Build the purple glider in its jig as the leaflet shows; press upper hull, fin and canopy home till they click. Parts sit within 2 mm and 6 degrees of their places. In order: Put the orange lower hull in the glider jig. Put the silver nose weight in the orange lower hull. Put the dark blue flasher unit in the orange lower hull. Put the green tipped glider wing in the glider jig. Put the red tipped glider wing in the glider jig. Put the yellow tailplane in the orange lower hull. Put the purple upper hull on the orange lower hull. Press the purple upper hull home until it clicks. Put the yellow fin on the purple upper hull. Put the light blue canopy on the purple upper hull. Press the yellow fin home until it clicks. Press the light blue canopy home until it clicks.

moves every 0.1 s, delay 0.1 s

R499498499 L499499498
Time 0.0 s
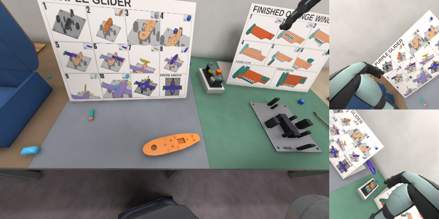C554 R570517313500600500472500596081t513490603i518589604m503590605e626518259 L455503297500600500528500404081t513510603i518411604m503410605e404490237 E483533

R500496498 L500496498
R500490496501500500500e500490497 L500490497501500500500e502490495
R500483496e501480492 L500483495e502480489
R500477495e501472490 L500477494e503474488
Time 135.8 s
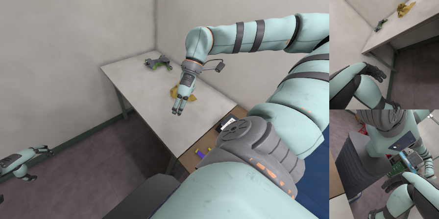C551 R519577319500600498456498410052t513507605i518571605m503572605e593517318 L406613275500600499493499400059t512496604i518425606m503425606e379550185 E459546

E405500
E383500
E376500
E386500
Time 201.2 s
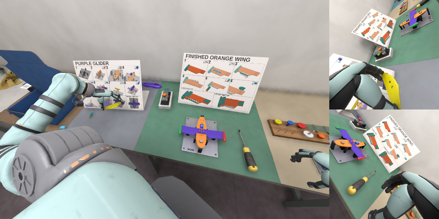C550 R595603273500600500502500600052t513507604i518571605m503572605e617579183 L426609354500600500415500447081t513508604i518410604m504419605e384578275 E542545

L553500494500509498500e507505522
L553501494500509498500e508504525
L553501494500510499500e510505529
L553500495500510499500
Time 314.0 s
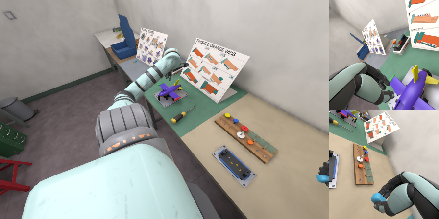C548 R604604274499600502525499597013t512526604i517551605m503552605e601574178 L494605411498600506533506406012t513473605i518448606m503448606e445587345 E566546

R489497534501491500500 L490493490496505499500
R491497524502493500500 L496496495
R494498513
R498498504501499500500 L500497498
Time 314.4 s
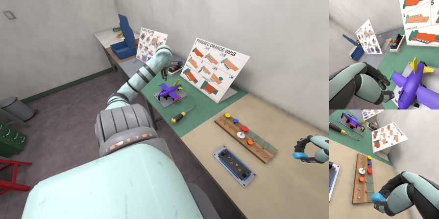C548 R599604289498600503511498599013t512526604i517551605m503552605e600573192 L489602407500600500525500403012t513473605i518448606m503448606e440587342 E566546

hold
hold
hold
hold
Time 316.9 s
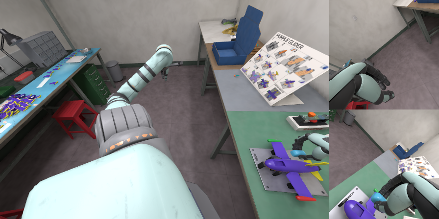C548 R599604290499600503510497599013t512526604i517551605m503552605e601573191 L490602405500600500526500403012t513473605i518448606m503448606e440587340 E566546

hold
hold
hold
hold
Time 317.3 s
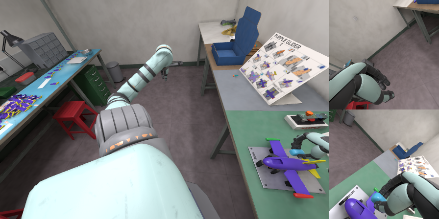C548 R598604291498600503510497599013t512526604i517551605m503552605e599573194 L489602407500600500526500403012t513473605i518448606m503448606e440587342 E566546

hold
hold
E495500
E477500
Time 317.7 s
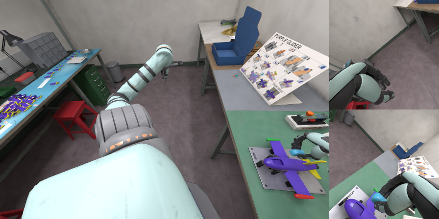C548 R598604291498600503510497599013t512526604i517551605m503552605e600573194 L489602407500600500526500403012t513473605i518448606m503448606e440587342 E566546

E447500
E413500
E384501
E366501
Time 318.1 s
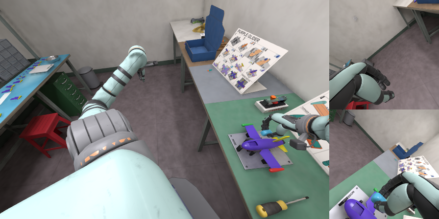C549 R580603313498600503485497599013t512526604i517551605m503552605e606573219 L446602398500600500549500413012t513473605i518448606m503448606e414586323 E552546

E362501
E371501
E393501
E425501
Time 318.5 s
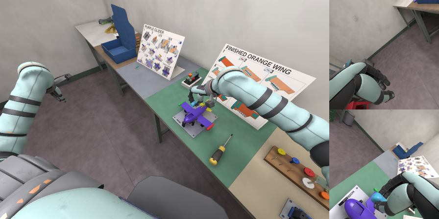C552 R522603343497600501433497575013t512526604i517551605m503552605e595572279 L363601341500600500589500454012t513473605i518448606m503448606e378586261 E518546

hold
hold
hold
hold
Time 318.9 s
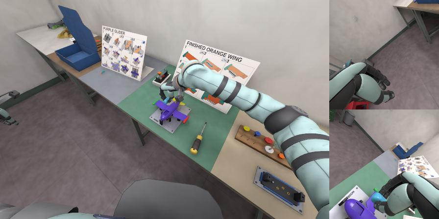C552 R500602345497600500420497560013t512526604i517551605m503552605e584572296 L345601312500600500596500472012t513473605i518448606m503448606e374586236 E507546

hold
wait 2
R500510498
R500523498
R501530499500500499500
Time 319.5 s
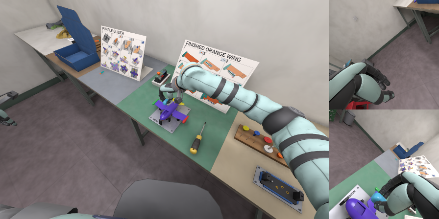C552 R499606345497600500420497560013t512526604i517551605m503552605e584573296 L344601311500600500596500472012t513473605i518448606m503448606e374586236 E507546

R500531499
R500528498
R501521498
R500511498
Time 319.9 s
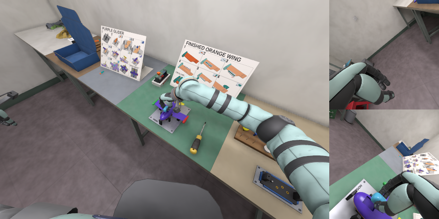C552 R499619345498600500420498560013t512526604i517551605m503552605e582580293 L344601311500600500596500472012t513473605i518448606m503448606e374586236 E507546

hold
R501499499
hold
R501499499500500499500
R500503500500500498500
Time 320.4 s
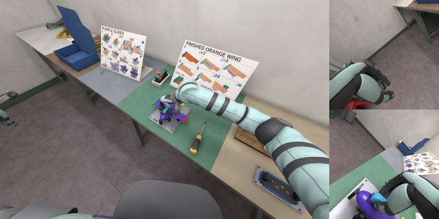C552 R499621345498600500420498560013t512526604i517551605m503552605e582582293 L344601311500600500596500472012t513473605i518448606m503448606e374586236 E507546

R499507500500500498500
R499505499
R500501499500501499500
hold
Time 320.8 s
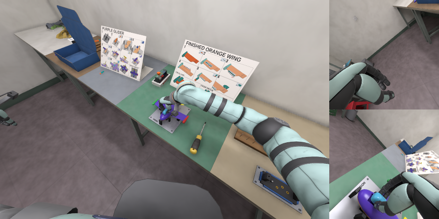C552 R499624345500600500420500560013t512526604i517551605m503552605e580583293 L344601311500600500596500472012t513473605i518448606m503448606e374586236 E507546

R501498499500500500500
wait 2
R501499499
R501501499
R501503499
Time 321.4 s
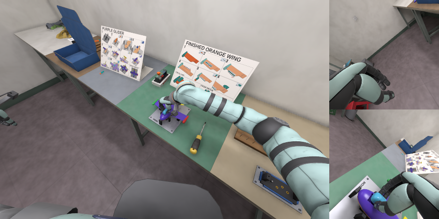C552 R499624345501600500420501560013t512526604i517551605m503552605e580583293 L344601311500600500596500472012t513473605i518448606m503448606e374586236 E507546

R500504499
R501504499
R501504499
R501503499499501500500
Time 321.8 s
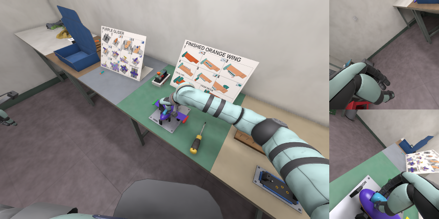C552 R499626345501600500420501560013t513526604i517551605m503551604e580584293 L344601312500600500596500472012t513473605i518448606m503448606e374586236 E507546

hold
hold
hold
R501498499
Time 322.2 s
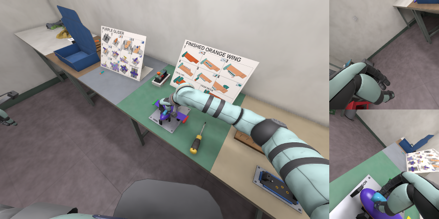C552 R499627345501600499421501561013t512526604i517551605m503552604e579584293 L344601312500600500596500472012t513473605i518448606m503448606e374586236 E507546

hold
hold
hold
Rt502513496i500492497m500497499
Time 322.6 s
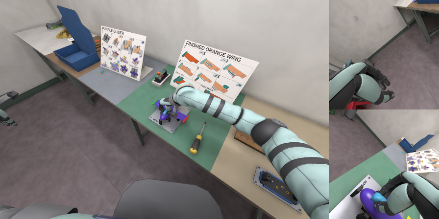C552 R499626345501600499421501561013t512526604i517551605m503552605e579584293 L344601312500600500596500472012t513473605i518448606m503448606e374586236 E507546

Rt501505499i500497499m500499500
Rt500499500i500501500m500501500
Ri500501500m500501500
Rt500498500i500502500m500502500
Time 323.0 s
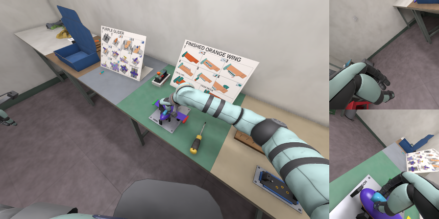C552 R499626345501600499421501561015t512524604i517552605m503553605e579584293 L344601311500600500596500472012t513473605i518448606m503448606e374586236 E507546

Rt500498500i500502500m500502500
Rt500495500i500506500m500505500
Rt500495500i500506500m500506500
hold
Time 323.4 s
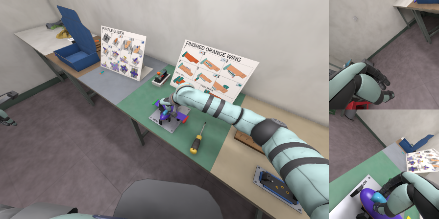C552 R499626345501600499421501561022t512521604i517556605m503556605e579584293 L344601311500600500596500472012t513473605i518448606m503448606e374586236 E507546

Ri501503500
hold
R501490499
R501480499
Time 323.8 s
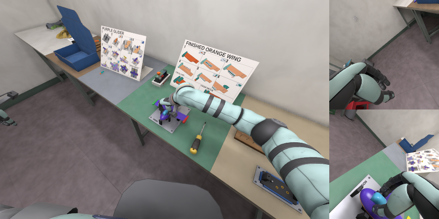C552 R499626345501600499421501561029t512519604i518560605m503560605e579584293 L344601311500600500596500472012t513473605i518448606m503448606e374586236 E507546

R501474499
R501473498500500501500
R502474499502500504500
R504478499504500509500
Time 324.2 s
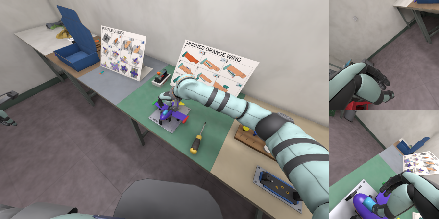C552 R499615345499600499421500561029t512519604i518560605m503560605e581579295 L344601311500600500596500472012t513473605i518448606m503448606e374586236 E507546

R504484499506500513500
R505492499507500515500
R505500498507500515500
R505506499506500514500
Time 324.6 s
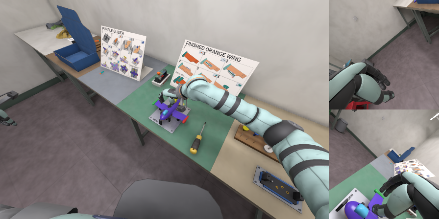C552 R500610345480598508423479560029t512519604i518560605m503560605e587583291 L344601311500600500596500472012t513473605i518448606m503448606e374586236 E507546

R503513499504500510500
R502518499502500505500
R501513499
hold
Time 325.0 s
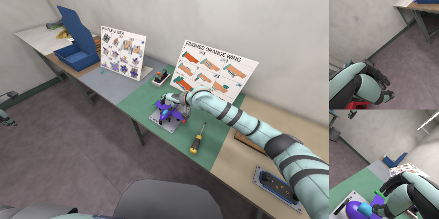C552 R500616346468594513426467559029t512519604i518560605m503560605e590591284 L344601312500600500596500472012t513473605i518448606m503448606e374586236 E507546

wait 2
Rt503501500i500503500
Rt522511499i501516500m500509502
Rt540528489i502536495m500528503
Rt542545475i504551482m500556491
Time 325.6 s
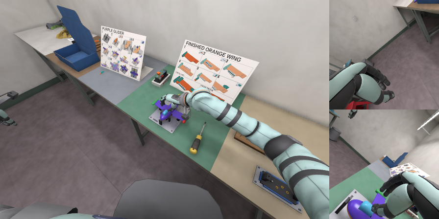C552 R500617346468594513426467559030t517520605i518564605m503561605e590592283 L344601312500600500596500472012t513473605i518448606m503448606e374586236 E507546

Rt523554463i504545476m500557481
Rt499547465i503526481m501541479
Rt489530477i501511490m501519485
Rt493511491i499499502m500502498
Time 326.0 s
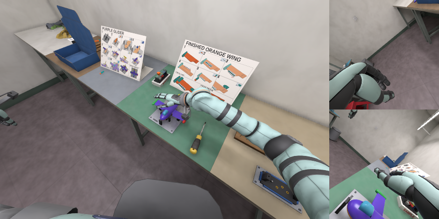C552 R500617346468594513426467559033t559573572i522616586m503621593e590592283 L344601312500600500596500472012t513473605i518448606m503448606e374586236 E507546

Rt495498503i495482515m499484511
Rt494484510i492454525m499444517
Rt486472511i493434519m501418491
Rt476463504i497441508m502429467
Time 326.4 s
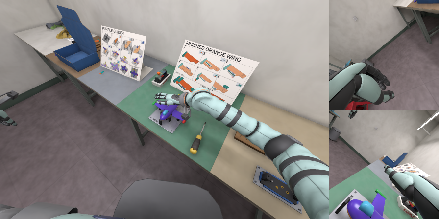C552 R500617346468594513426467559012t548581568i518603597m503608601e590592283 L344601312500600500596500472012t513473605i518448606m503448606e374586236 E507546

Rt475467496i499464500m504461458
Rt481477495i500487498
Rt491488496i500496499
Rt494494498i500497499m500499497
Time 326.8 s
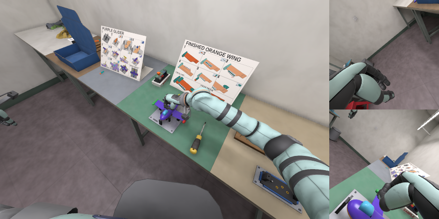C552 R500617346468594513426467559000t524543571i514544606m505537566e590592283 L344601312500600500596500472012t513473605i518448606m503448606e374586236 E507546

R501502499t498498499i500497499
R501510499t499499499i500498499
R500515498t499499498i500498500
R500514498
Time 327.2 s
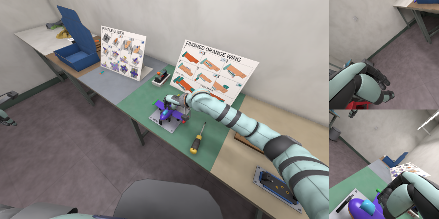C552 R500619346468594513426467559000t519538569i514542605m505537563e590593283 L344601312500600500596500472012t513473605i518448606m503448606e374586236 E507546

R501512499t499499499
R501509499501500500500
R501510499i500501500
R501514499i500502501
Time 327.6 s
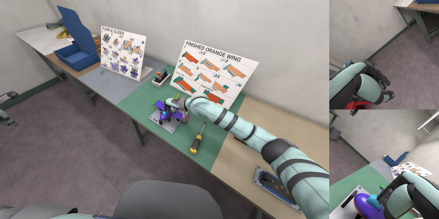C552 R500624346468594514426466559000t518537568i515540604m505536563e589595282 L344601312500600500596500472012t513473605i518448606m503448606e374586236 E507546

R501515499
R501515500i500502501
Ri500501500
hold
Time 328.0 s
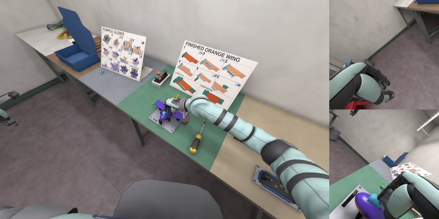C552 R500625347467593515427465558000t518537568i514541605m505536563e588596282 L344601312500600500596500472012t513473605i518448606m503448606e374586238 E507546

Ri500499500
Ri500501500
hold
Ri499500500
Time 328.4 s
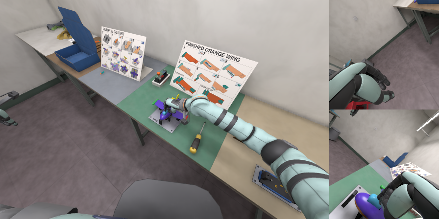C552 R500624347467593515427465558000t518537568i514542605m505536563e589596282 L344601312500600500596500472012t513473605i518448606m503448606e374586238 E507546

Ri500502501
Ri501496499
Ri501494498
hold
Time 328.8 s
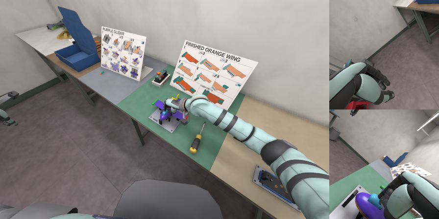C552 R500625347467593515427465558000t518537568i514544606m505536563e589596282 L344601312500600500596500472012t513473605i518448606m503448606e374586238 E507546

Ri500496499
Ri501495499
hold
Ri501494498
hold
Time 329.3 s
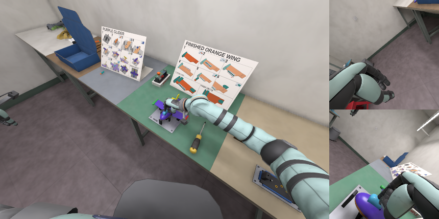C552 R500625347467593515427465558000t518537568i514543605m505536563e589596282 L344601312500600500596500472012t513473605i518448606m503448606e374586237 E507546

Ri501493498
hold
Ri501492497
R502509499 Lt500504500i500496500m500496500
R502500499 Lt500510500i500490500m500491500
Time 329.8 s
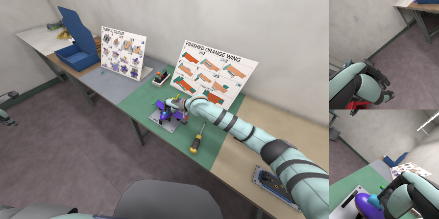C552 R500625347467593514427465558000t518537568i514541605m505536563e589596282 L344601312500600500596500472013t513473605i518448606m503448606e374586237 E507546

R503490499500500499500i501494498 Lt500515500i500485500m500486500
R504480498i501494498 Lt500518500i500483500m500483500
R510474494500501498500i500499499 Lt500519500i500482500m500481500
R521476489497504493500i500501500 Lt500520499i500482499m500481499
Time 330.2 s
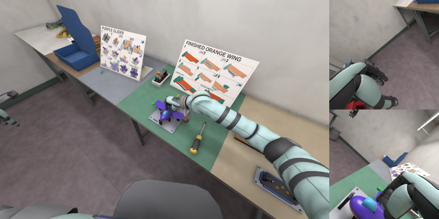C552 R501619345469594514426466559000t518537568i515535603m505536563e590594281 L344601311500600500596500472044t513488605i518432606m503432606e374585236 E507546

R529480487494505490500i499503501 Lt500515499i500486499m500485499
R533483487493506488500i499504502
R534485487492506488500
R533486488492506488500i500502501 Lm500499500
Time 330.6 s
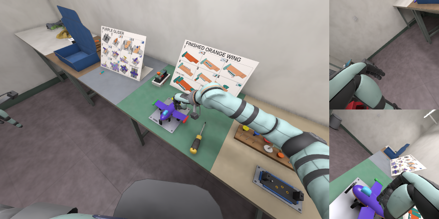C552 R514611340484598509427483567000t518537568i515538604m505536563e599585283 L344601312500600500596500472078t513506604i518416605m503415605e374585236 E507546

R529488489494505489500i500502501
R522491491495503492500
R514494494496502495500
R506496497498501497500
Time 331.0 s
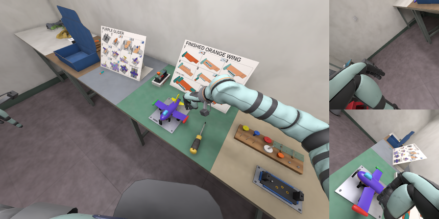C552 R525607336498600501431498572000t518537568i515540605m505536563e606575283 L344601312500600500596500472079t513506604i518415605m503415605e374586236 E507546

hold
R501499499
hold
R501501499500499501500
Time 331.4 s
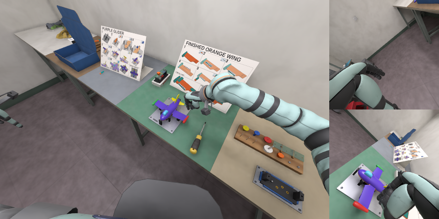C552 R526607336500600500431500572000t518537568i515540605m505536563e606574283 L344601312500600500596500472079t513506604i518415605m503415605e374586236 E507546

R503505499501496503500
R504508499502492505500
R505511499502490507500e505517487
R506513499502489507500e504518486
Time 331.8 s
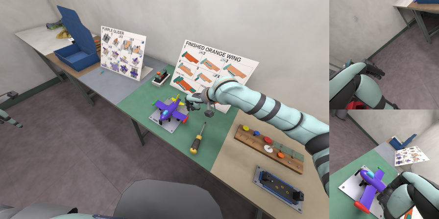C552 R527610336495600501425495566000t518537568i515540605m505536563e608576281 L344601312500600500596500472079t513506604i518415605m503415605e374586236 E507546

R506513499502489507500
R505513499503489508500
R505514499503489508500
R506513499502489507500
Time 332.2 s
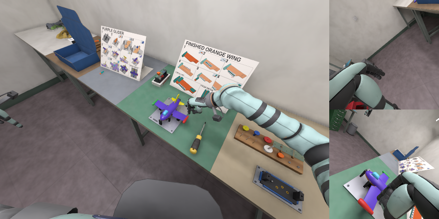C552 R529616336483598503416484552000t518537568i515540605m505536563e609583275 L344601312500600500596500472079t513506604i518415605m503415605e374585236 E507546

R506513499502489507500
R505513500503489507500
R505514500503488507500
R505515499502490507500
